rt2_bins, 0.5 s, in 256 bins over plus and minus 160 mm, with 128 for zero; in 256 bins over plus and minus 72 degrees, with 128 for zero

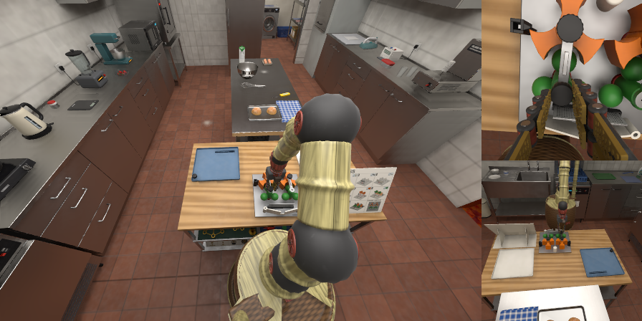R 394 -198 966, 0 0 -100, -26 -97 0, 29. Base. Camera 44 158 1792, 57 -26 -78, -42 -91 0

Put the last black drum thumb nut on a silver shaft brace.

0 128 128 128 128 128 133 175 128 128 128
